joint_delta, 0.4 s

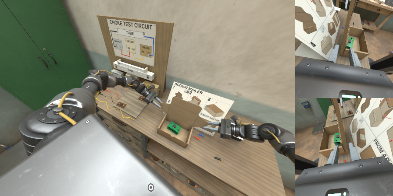R joints 64 21 -78 52 -55 40 23, 601 -64 162, -11 88 -45, 99 12 0, 32. L joints 63 52 -91 75 -29 45 40, 560 271 164, 11 -89 -45, -99 -12 0, 32. Torso joints 873. Base. Camera 113 50 750, 55 43 -72, 62 -79 0

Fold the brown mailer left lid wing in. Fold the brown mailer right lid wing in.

R499484493486505501497500 L492489504500505489503500 B500500500
